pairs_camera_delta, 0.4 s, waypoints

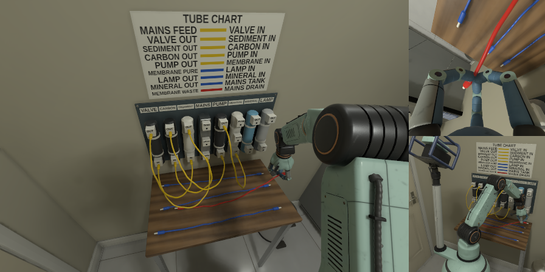R 367 188 749, 20 74 65, -30 -58 76, 0, tips 0 -12 132, 2 1 132, -8 5 131. Base. Head -8 36. Camera 1547, 0 -81 -59

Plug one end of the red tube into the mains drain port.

position x=+6 y=-93 z=-59 rotation rx=-0.8 ry=-5.2 rz=-7.2 grip=+32 thumb thumb_x=+0 thumb_y=+27 thumb_z=-27 index index_x=-31 index_y=-18 index_z=-47 middle middle_x=+30 middle_y=-17 middle_z=-40 | base forward=+1 left=+0 turn_left=+0.0 | head pan=+0.1 tilt=+0.0
